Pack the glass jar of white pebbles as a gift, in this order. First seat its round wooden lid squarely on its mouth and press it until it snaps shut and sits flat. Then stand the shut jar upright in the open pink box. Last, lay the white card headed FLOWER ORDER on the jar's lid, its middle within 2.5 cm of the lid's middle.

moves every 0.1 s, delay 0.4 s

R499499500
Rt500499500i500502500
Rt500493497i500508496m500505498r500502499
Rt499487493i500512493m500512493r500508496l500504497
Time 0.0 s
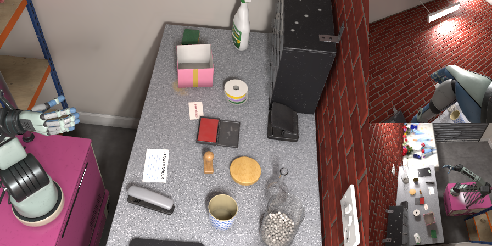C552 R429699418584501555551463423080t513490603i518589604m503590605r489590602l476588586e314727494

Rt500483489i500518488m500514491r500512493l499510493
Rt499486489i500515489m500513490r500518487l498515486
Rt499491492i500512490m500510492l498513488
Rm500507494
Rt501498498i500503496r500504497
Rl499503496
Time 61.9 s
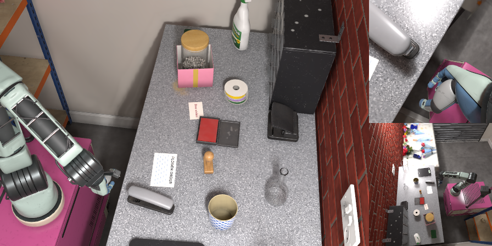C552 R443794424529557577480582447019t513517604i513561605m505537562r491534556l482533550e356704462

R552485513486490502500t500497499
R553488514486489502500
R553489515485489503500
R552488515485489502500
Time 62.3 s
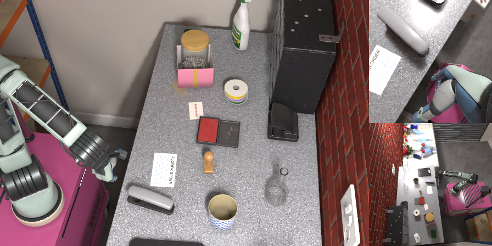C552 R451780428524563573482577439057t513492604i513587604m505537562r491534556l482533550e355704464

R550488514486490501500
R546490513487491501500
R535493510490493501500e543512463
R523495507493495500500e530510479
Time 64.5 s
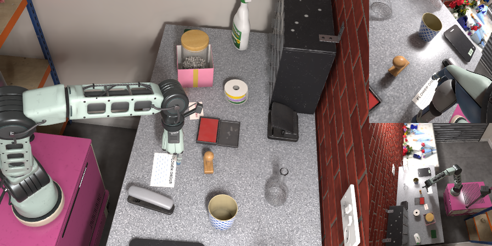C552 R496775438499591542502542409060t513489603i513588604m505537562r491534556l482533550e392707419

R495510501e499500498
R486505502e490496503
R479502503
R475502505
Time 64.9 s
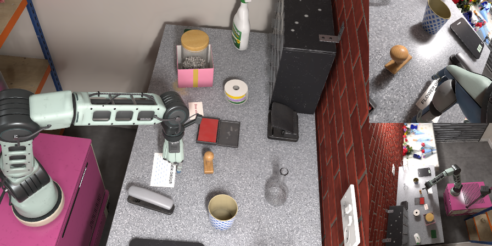C552 R496787438499591542502542409060t513489603i513588604m505537562r491534556l482533550e394708418

R474502504
R474502504i497501499
R473502505
R474502505i496500499
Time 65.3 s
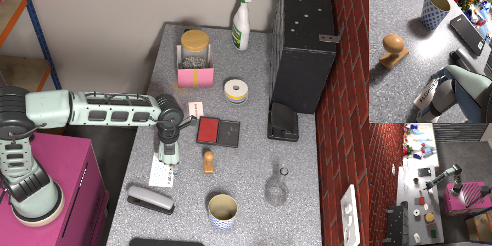C552 R491789439499591542503542409060t513489603i515589604m505537562r491534556l482533550e390706420

R474502505i495501499
R474502505
R474502504
R477502503
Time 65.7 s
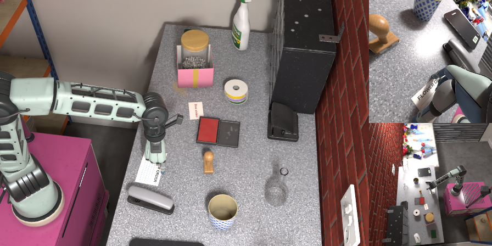C552 R481789440500591541503541409060t513489603i515589604m505537562r491534556l482533550e379703430

R480502503i496501499e483502528
R487502503e490501518
Ri497501499
hold
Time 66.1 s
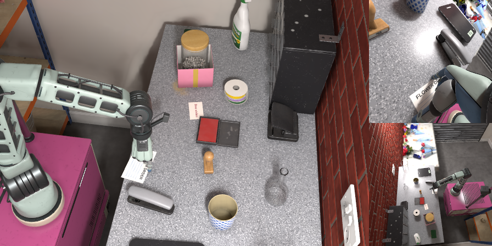C552 R471789442500591541503541409060t513489603i513588604m505537562r491534556l482533550e368701445

hold
hold
hold
Ri499501499
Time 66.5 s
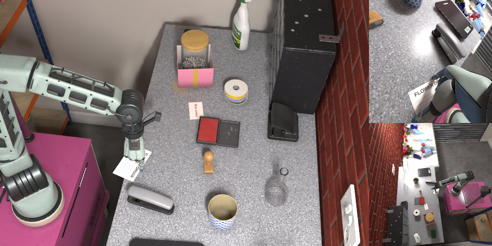C552 R466789443500591541503541409061t513489603i512589604m505537562r491534556l482533550e363702453

R498501501t500504501i499498501
R499496500t500515501i500489501
R500489499502501500500t500517501i500487501
R494487492505504499500t500514501i501489501
R482491484509509498500t500513500i501488500
R473496478512512497500t500513500i501487500
R470499477513512497500t500507500i500489500
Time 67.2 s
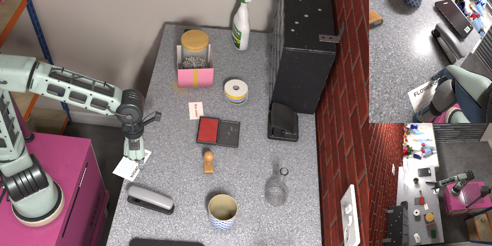C552 R466788443499591542502542409048t513498604i512582605m505537562r491534556l482533550e363702453

R470499477512512497500i500495500
R469499476512512497500t500501500i500496500
R469501476513512497500t500502500i500497500
R471503477513512497500t500504499i500494499r500500499
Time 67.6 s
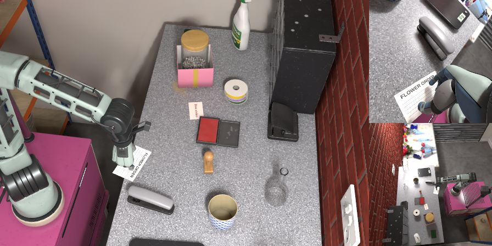C552 R458785436509584554492554416024t513514605i513566605m505537562r491534556l482533550e357703460

R478509481512512498500t500501500i500499500r501500500
R486518487512512498500t500506499i500494499r500500499
R494522493510510498500t500499500i500501500r500500501
R500520497507507498500t500499500r499500500
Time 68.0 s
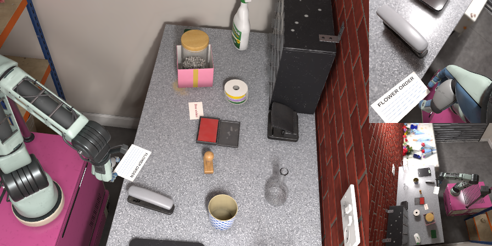C552 R445785426524571566481570431020t513516605i513561605m505537562r491534556l482533550e351705467

R501513499504504499500i500503501
Rt500499500
hold
Rr501500500
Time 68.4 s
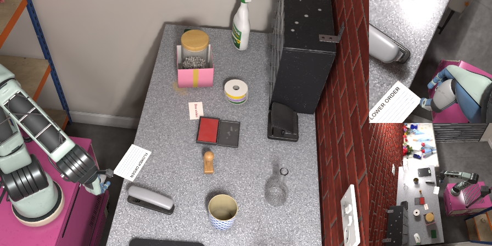C552 R441793421537559572474581447015t513520604i513558605m505537562r492534556l482533550e351704464

Rt500501500i500498500
R501500506t500503500i500495499
R503501513t500500501i500498500e499501507
R505501516t500502500i500497499
R506501516t500501500i500501500
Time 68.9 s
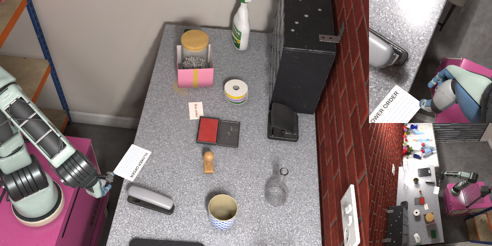C552 R441795421539557572473582450018t513518604i513561606m505537562r491534556l482533550e353704462

R505500515t500501500
R505500513
R504500508
hold
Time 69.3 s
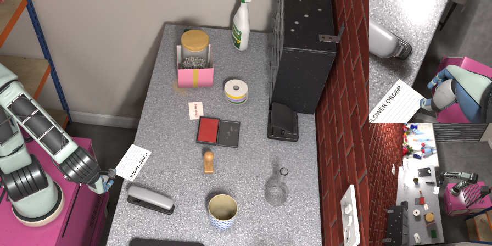C552 R443796425539557572473582450015t513519605i513558605m505537562r492534556l482533550e352704464

hold
Rt500506500i500496500
hold
Ri500496500
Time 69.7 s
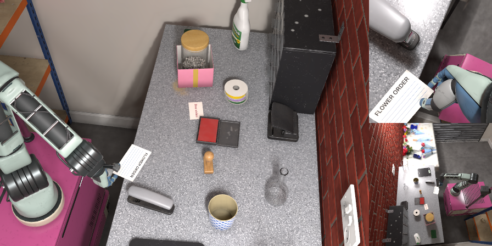C552 R445796430539557572473582450015t513520605i513559605m505537562r492534556l482533550e352704464

Rt500505500i500496500
Rt500505500i500496500
Rt500505500i500496500
Rt500505500i500495500
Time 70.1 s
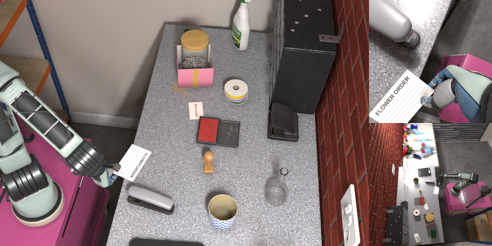C552 R445796430539557572473582450009t513525605i513556605m505537562r492534556l482533550e352704464

Rt499505500i500495500
Rt500505500i501495500
Rt500505500i501495500
Rt500503499i500497499
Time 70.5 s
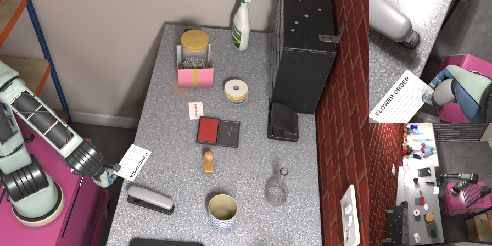C552 R445796430539557572473582450001t513530605i513551605m505537562r492534556l482533550e352704464

R499499501t501508497i501493497m500500499r500500499l501500499
Rt502513494i502489495m500500497r500500497l500500498
Rt502514495l501500498
Rm500500497l500500498
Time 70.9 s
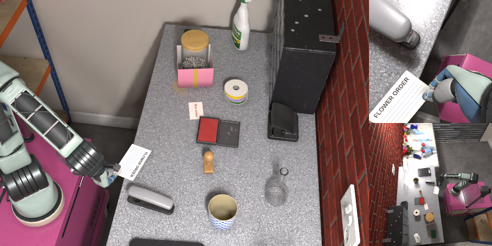C552 R445796430539557572473582450000t512533606i514548606m505537562r492534556l482533550e352704464

Rm500500497r500500498l501500498
Rt501512495r500500498
Ri501490496m500500497r500500498l500500498
hold
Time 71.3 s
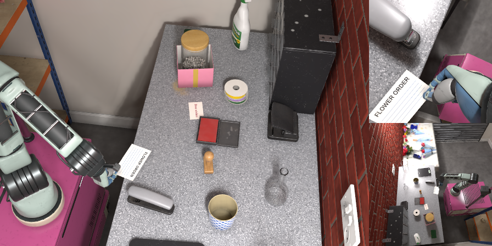C552 R445796431539557572473582450000t513534604i514545605m505537560r492534553l482533548e352704464

Rm500500498r500500498l500500498
Rm500500498r499500498
R500500500
Rm500500498r500501498l500501498
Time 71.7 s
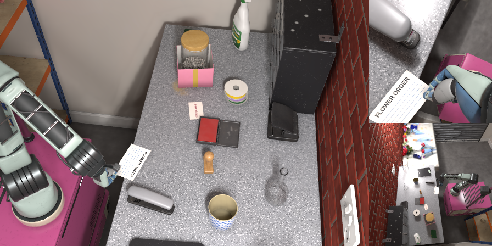C552 R445796431539557572473582450000t512535604i514545605m505537556r492534551l482533546e352704464

hold
hold
R499490500502500499500
R499480500504500498500t503512496m500501499r499501499l500501500
R500472501506500496500
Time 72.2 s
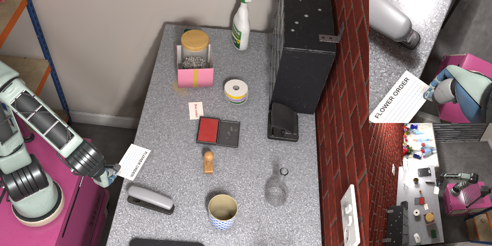C552 R445796431539557572473582450000t512535604i514545605m505537554r492534549l482534544e352704464

R501467504507500496500
R506467515507501496500
R511468526507501496500
R514469535506502497500e491505513
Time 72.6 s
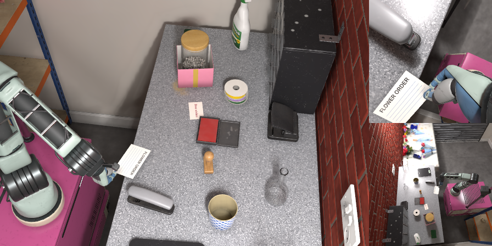C552 R445792431540554574474584453000t512536604i514545604m505537553r492535547l482535543e351705465

R517470540505502497500e492505514
R518472542504502497500
R518472543504502497500
R518472543505503497500
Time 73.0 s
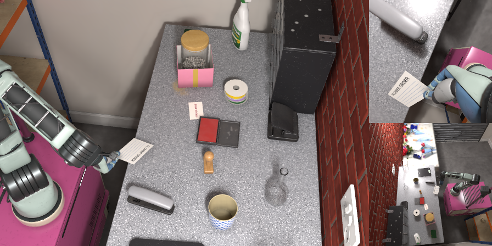C552 R448778437544544578479590462000t513536604i514545604m505538552r491535547l482535543e347706468

R518472543505503497500
R518472542504502497500
R518472543504502497500e501501504
R519472543505502497500e503501504
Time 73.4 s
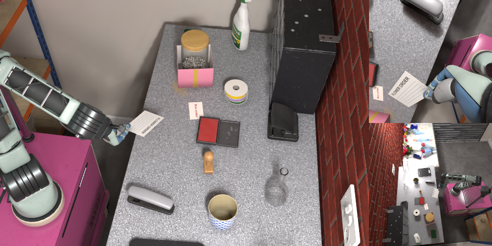C552 R457765455548537579481593468000t513536604i514545604m505538552r491535547l482535543e343708473

R519473543505503497500
R518477543504503497500
R518482545504503497500
R518489543504504497500e508500503
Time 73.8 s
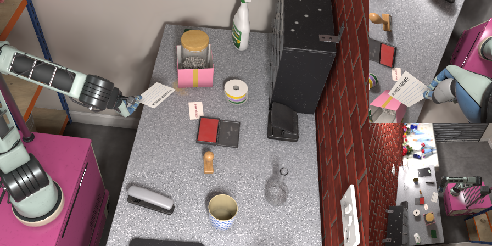C552 R466753474553530579484595474000t513536604i514545604m505538552r491535547l482535543e342709475

R517494541504505497500e509501506
R517499540503505497500e509501506
R517501540503505497500e511501507
R517503540503505498500e512502510
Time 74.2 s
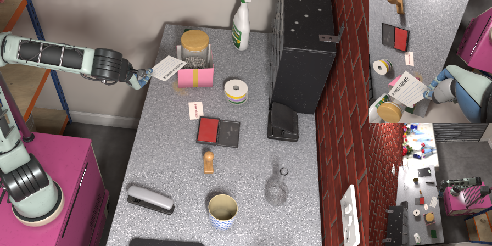C552 R475743493557523579487597481000t513536604i514545604m505538552r491535547l482535543e345708475

R517503541503505498500e513504515
R517503540502505497500
R516503539502505497500
R512502530502504498500
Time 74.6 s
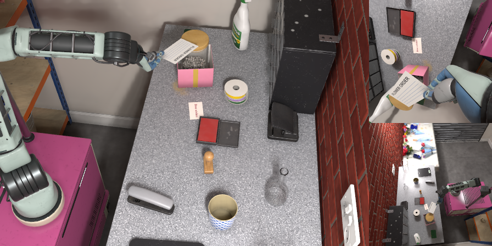C552 R483742511564517575489599487000t513536604i514545604m505538552r491535547l482535543e349708477

R508501521502503499500
R504500510
hold
hold
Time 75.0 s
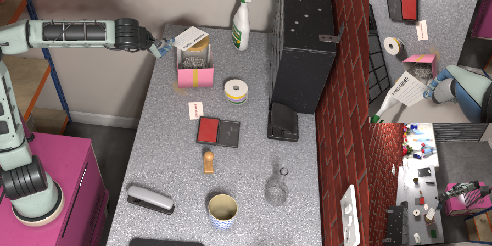C552 R491743529570512570492599491000t513536604i514545604m505538552r491535547l482535543e355711486

hold
hold
hold
R498498500
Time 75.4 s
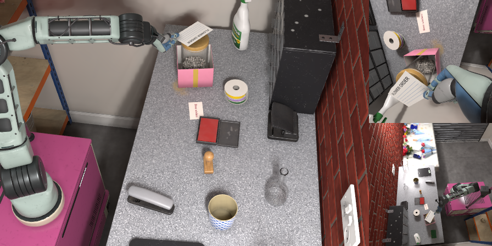C552 R494743534572511569492599493000t513536604i514545604m505538552r491535547l482535543e357713490

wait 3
R500502498502500500500
R501506498504500501500
R501509498504500502500
R500510499503500501500
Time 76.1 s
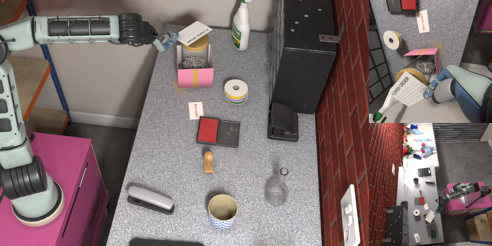C552 R494743535572510569492599493000t513536604i514545604m505538552r491535547l482535543e357713490

R500508500
R499507500
R499504499
Rt501511495i501492497r500501500
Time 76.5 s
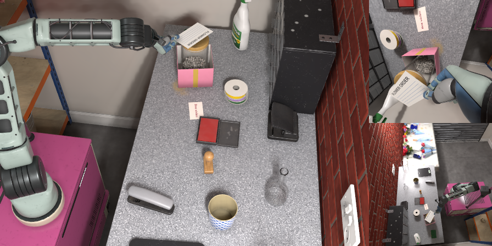C552 R494746534572509569491600497000t513536604i514545604m505538552r491535547l482535543e358712487

hold
hold
Rt501505498i501496498
Rt500500501i500499500r500499500
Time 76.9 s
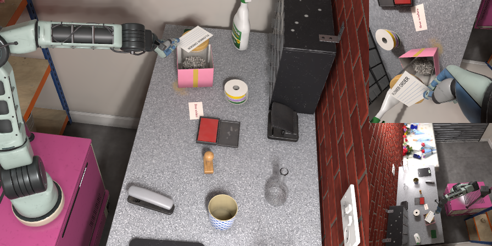C552 R494749534572508569491600498000t513536604i514545604m505538552r491535547l482535543e358712487

Rt501498500i500501500
Rt500498500i499503500
Rt500497500i499504500
Rt500491500i499508500m500500502r500500501l500500501
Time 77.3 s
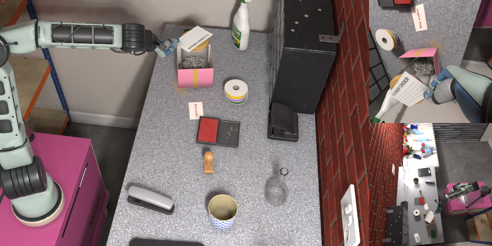C552 R494749534572508569491600498000t513536604i514545604m505538552r491536547l482535543e358712487

Rt500491500m500497504r500498503l500498504
Rm500500505r500499505l500499503
Ri500502501m500498504l501498504
Rm500500505r500500502l501499503
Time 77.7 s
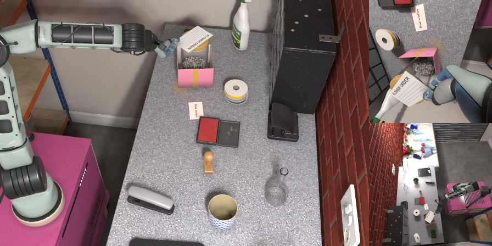C552 R494749534572508569491600498000t513533604i514547604m505538552r491535547l482535543e358712487

R495499497t500491500i500509500m500500504r500500502
R489499493t500488500i500511500
R482497490500500501500t500492500i500507500m500500502r500500502l500500502
R477494487498500502500t500489500i500510500m500500502r500500502e481495484
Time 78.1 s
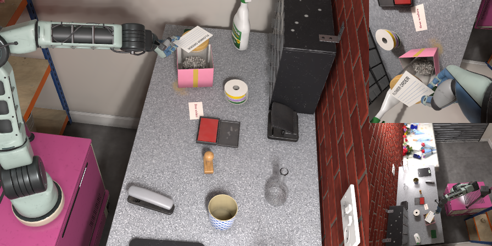C552 R494749534572508569491600498008t513525604i513554605m506537557r492534552l482534547e358712487

R477488488494499504500e485495484
R481482490490499508500t500494500r500500501e493497492
R485478492487500510500e501499498
R487476493486500510500e506500501
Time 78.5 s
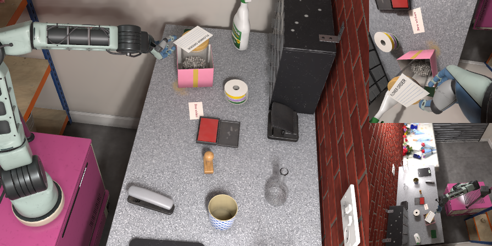C552 R490749531572508569490599498022t513515604i513564605m506536561r492534554l482533549e354711484

R490479494487500509500
R492484496490500507500
R495490497494500504500
hold
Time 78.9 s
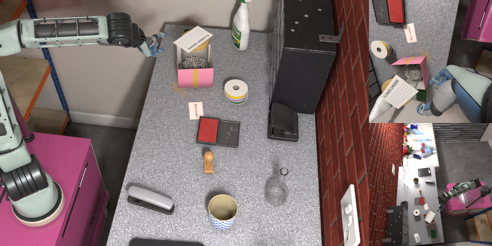C552 R482743527569525568480597485032t513508604i513571605m506536563r492534555l482533550e350709480

hold
hold
hold
hold
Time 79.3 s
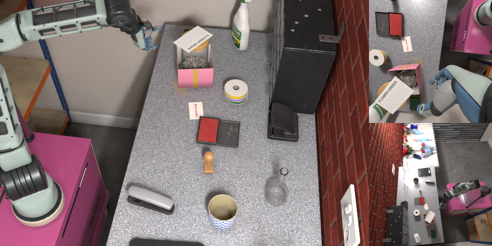C552 R478736524566542563470591471033t513508604i513571605m506536563r492534555l482533550e353710482

hold
R499499501
hold
hold
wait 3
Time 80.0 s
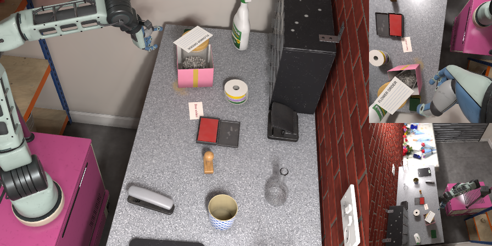C552 R478736525565542563470591471033t513508604i513571605m506536563r492534555l482533550e353710482

hold
hold
hold
hold
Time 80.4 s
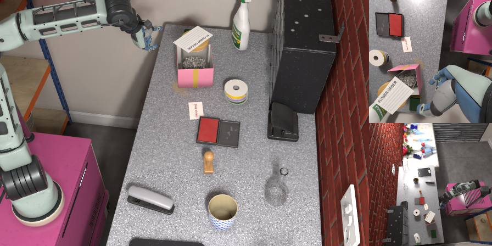C552 R478736525565542563470591471033t513508604i513571605m506536563r492534555l482533550e353710482

hold
hold
hold
hold
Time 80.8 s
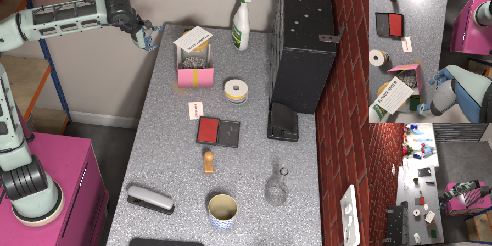C552 R478736525565542563470591471033t513508604i513571605m506536563r492534555l482533550e353710482

done
